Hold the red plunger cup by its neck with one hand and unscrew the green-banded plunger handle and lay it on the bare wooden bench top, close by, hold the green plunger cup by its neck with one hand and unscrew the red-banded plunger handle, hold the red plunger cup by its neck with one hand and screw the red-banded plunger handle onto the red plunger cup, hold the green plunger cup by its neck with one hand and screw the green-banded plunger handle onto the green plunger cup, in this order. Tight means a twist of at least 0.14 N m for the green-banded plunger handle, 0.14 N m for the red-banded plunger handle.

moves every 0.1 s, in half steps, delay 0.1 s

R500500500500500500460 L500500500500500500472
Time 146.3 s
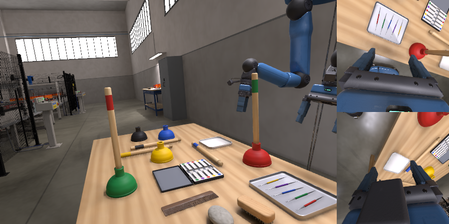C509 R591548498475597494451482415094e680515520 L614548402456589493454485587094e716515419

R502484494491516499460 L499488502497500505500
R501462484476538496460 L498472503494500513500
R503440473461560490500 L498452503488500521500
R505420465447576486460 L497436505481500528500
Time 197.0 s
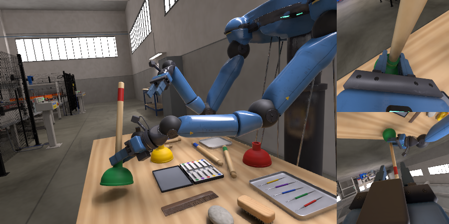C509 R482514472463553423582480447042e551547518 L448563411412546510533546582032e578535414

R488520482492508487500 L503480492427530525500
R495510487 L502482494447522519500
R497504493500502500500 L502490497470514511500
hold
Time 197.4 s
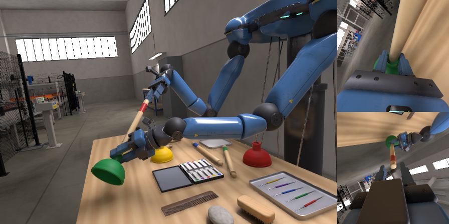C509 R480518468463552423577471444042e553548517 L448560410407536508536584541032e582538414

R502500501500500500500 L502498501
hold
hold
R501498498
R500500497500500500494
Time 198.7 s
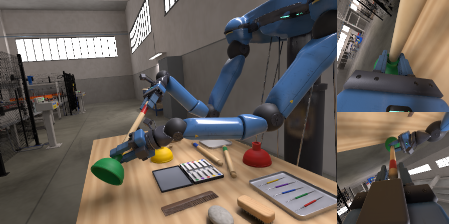C509 R474527455464552423574466442036e554549512 L448560410407536508536584541032e583538414

R502500501
R503498500500500500464
hold
R500498500
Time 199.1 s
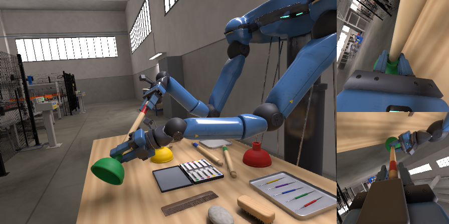C509 R474528455463552423574466442036e555549511 L448560410407536508536584540032e582538414

hold
hold
hold
hold
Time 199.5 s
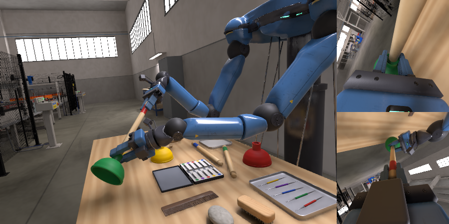C509 R473528455463552423574466442021e555549511 L448560410407536508536584541032e583538414

hold
R500498500516476536500
R502498501535450573500
R502498501540442586500
R502498501540442586500
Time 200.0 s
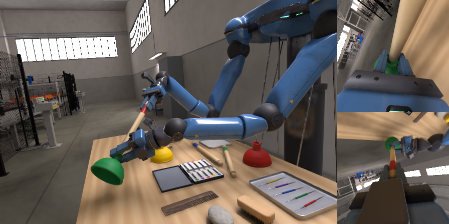C509 R473528455464552423589494454021e555549511 L448560410407535508535584541032e583538414

R502498501540442586500
R502498501540442586500
R500498500540442586500
R500498500540442586500
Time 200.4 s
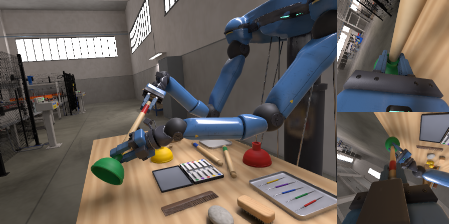C509 R473527455463552423580560503021e555549511 L448560410407535509536584540032e583538414

R502498501540442586500
R502498501540442586500
R502500501540442586500
R502498501540442586500
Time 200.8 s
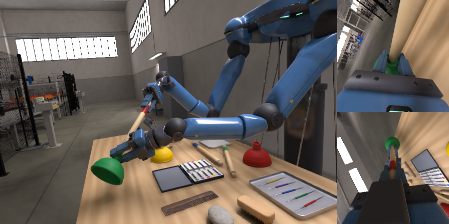C509 R473527455464552423517585550021e555549511 L448560410407535508536584540032e583538414

R502498501540442586500
R500498500542440587500
R500498500540442586500
R502498501540442586500
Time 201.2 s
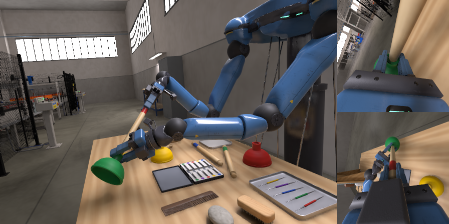C509 R473527455464553423442552563021e554549511 L448560410407535508536584540032e583538414

R502498501540442586500
R502498501540442586500
R502500501540442586500
R502500501540442586500
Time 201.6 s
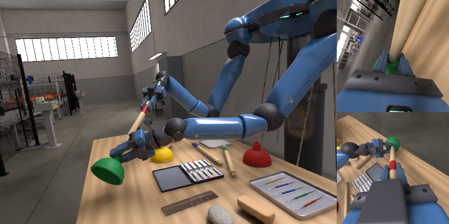C509 R474527455464553423407484533021e554549511 L448560410407535508536584540032e583538414

R502498501540442586500
R502498501540442586500
R502498501540442586500
R502498501540442586500
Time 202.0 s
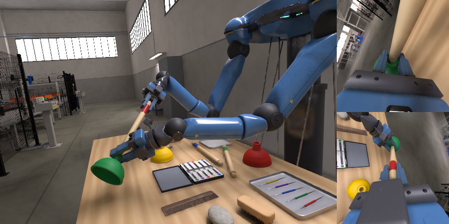C509 R474527455463552423442422475021e555549512 L448560410407535508536584540032e583538414

R502498501540442586500
R502498501541442585500
R500498500540442586500
R500498500537446580510
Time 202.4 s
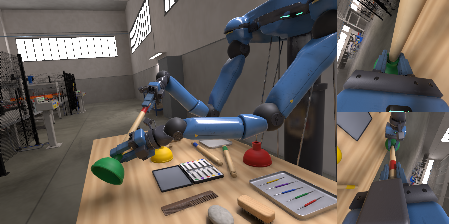C509 R474527455463553423507419442021e555549512 L448560410407536508536584541032e583538414

R502498501523466550500
hold
hold
hold
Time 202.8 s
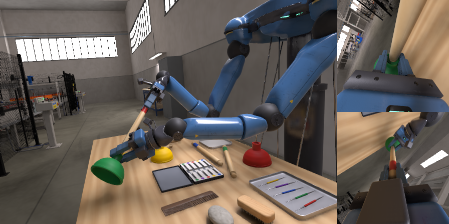C509 R474527456463552423551442436021e555549512 L448560410407536508536584541032e582538414

R500500500
R500500500497504493500
R500500500484524464500
R502498501468546431500
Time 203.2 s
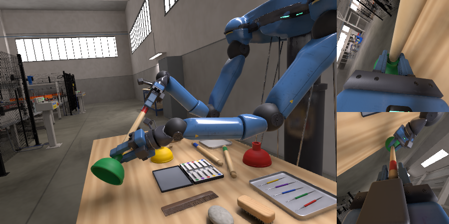C509 R474527456464552423549440436031e555549512 L448560410407536508536584541032e583538414

R502498501461556417500
R500498500459558415500
R500500500459558415500
R503500500460558414500
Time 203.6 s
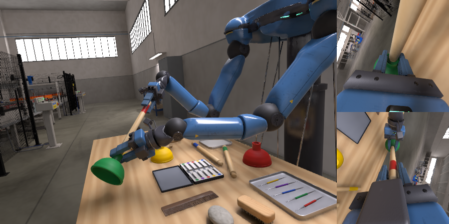C509 R474527456464552423472415456031e555549512 L448560410407536508536584540032e583538414

R503500500460558414500
R500498500460558414500
R500498500460558414500
R502498501460558414500
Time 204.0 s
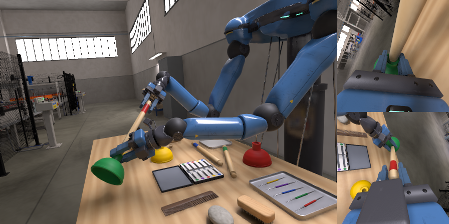C509 R474527455464552423419441498031e555549512 L448560410407536508536584541032e583538414

R502500501460558414500
R500500500460558414500
R500498500459558415500
R502498501459560415500
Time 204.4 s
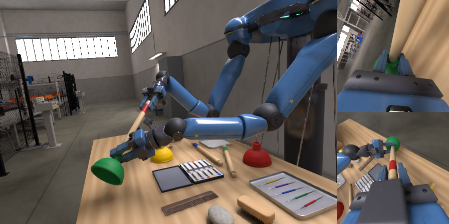C509 R474527456464553423412507546031e554549512 L448560410407536508536584540032e583538414

R502500501460558414500
R501500498460558414500
R500498500460558414500
R502498501459558415500
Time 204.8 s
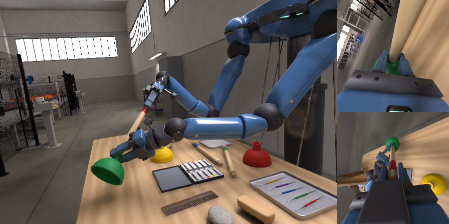C509 R474527455464553423474573563031e554548512 L448560410407536508536584540032e583538414

R502498501459558415500
R503500500459558415500
R500500500460558414500
R500500500460558414500
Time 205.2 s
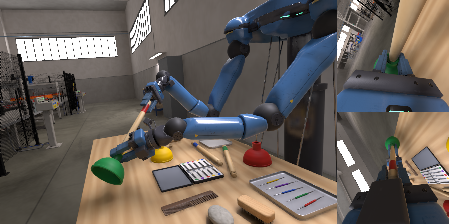C509 R474527456463552423541583537031e555549512 L448560410407536508536584540032e583538414

R500498500459558415500
R502498501459558415500
R502498501460560414500
R502498501460560414500
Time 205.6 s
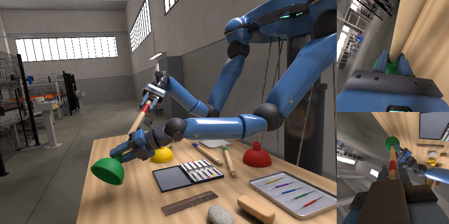C509 R474527456464552423590542486031e554549512 L448560410407536508536584541032e583538414

R501498498459558415500
R501500498462554422469
R502500501477534450500
hold
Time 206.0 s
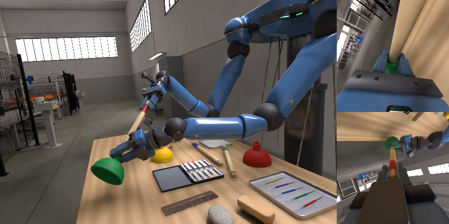C509 R474527455463552423579474445031e555549512 L448560410407536508536584541032e583538414

R500498500
hold
hold
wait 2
R502500501516476536500
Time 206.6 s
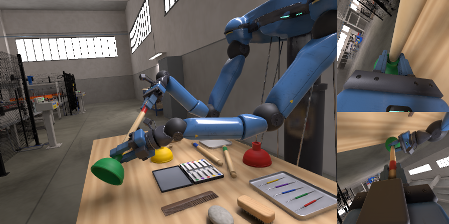C509 R474527456464553423574466442021e554548512 L448560410407536508536584541032e582538414

R502500501533450572500
R502498501540442586500
R502498501540442586500
R500498500540442586500
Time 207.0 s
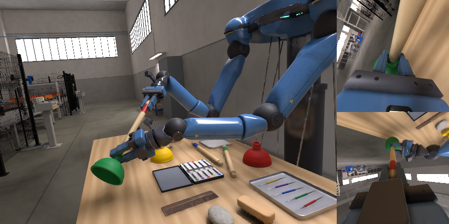C509 R474527456463553423593522471021e555549512 L448560410407535508536584540032e583538414

R500498500540442586500
R500498500540442586500
R502498501540442586500
R503498500540442586500
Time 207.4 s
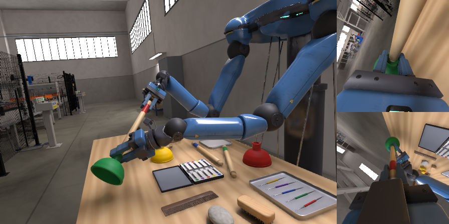C509 R474527456464553423568572517021e554549512 L448560410407535508536584540032e583538414

R503500500540442586500
R500500500541442585500
R500498500541440585500
R500498500540442586500
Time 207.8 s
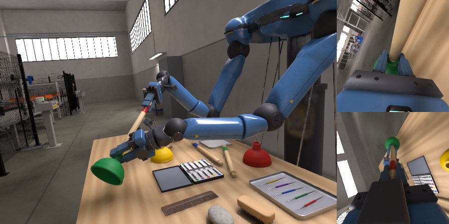C509 R474527456464553423487579560021e554549512 L448560410407535508536584540032e583538414

R502500501540442586500
R502500501540442586500
R502498501540442586500
R500498500541442585500
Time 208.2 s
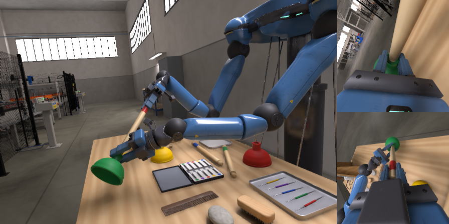C509 R474527456463552423422529556021e555549512 L448560410407535508536584540032e583538414

R500498500540442586500
R502500501542442587500
R502500501542442587500
R502498501540442586500
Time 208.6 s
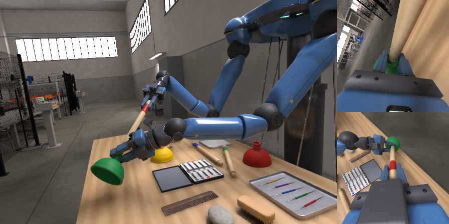C509 R474527456463552423408467521021e555549512 L448560410407535508536584540032e583538414

R500498500540442586500
R500498500541442585500
R500498500540442586500
R502500501540442586500
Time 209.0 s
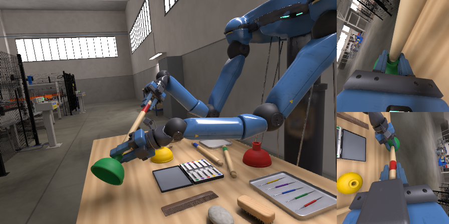C509 R474526456464553423450419468021e554548512 L448560410407536508536584541032e582538414

R502500501540442586500
R502498501540442586500
R502498501537446580510
R501498498523466550500
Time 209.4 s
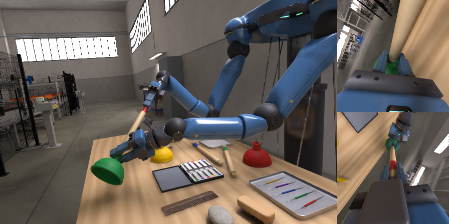C509 R474526457464552423535431437021e554549512 L448560410407535508536584540032e582538414

hold
hold
R502500501497504493500
R502500501484524464500
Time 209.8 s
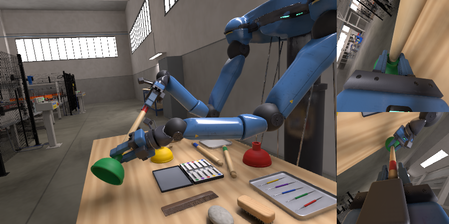C509 R474526456464552423551442436031e554549512 L448560410407536508536584541032e582538414

R500498500468548431500
R500498500461558417500
R502498501459558415500
R502500501459558415500
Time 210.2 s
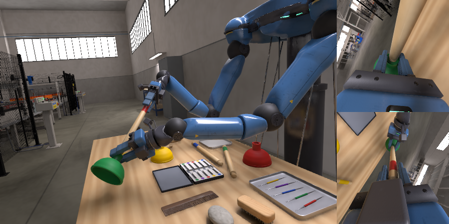C509 R474526456464553423501418443031e554549512 L448560410407536508536584540032e583538414

R500500500459558415500
R500498500460558414500
R502498501460558414500
R502498501460558414500
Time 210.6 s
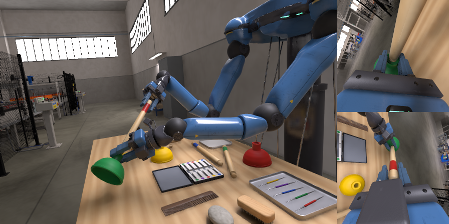C509 R474526456463552423431429485031e555549512 L448560410407536508536584540032e583538414

R500500500459558415500
R500500500459558415500
R503500500460558414500
R503498500460558414500
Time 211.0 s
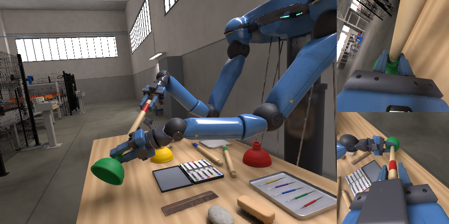C509 R474526456463552423408489537031e555549512 L448560410407536508536584540032e583538414

R500498500459558415500
R500498500459558415500
R502500501460558414500
R502500501460558414500
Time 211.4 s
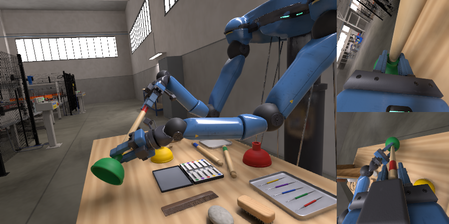C509 R474526456463552423447556563031e555549512 L448560410407536508536584541032e583538414

R500498500459558415500
R500498500459558415500
R502498501459558415500
R502500501458558413500
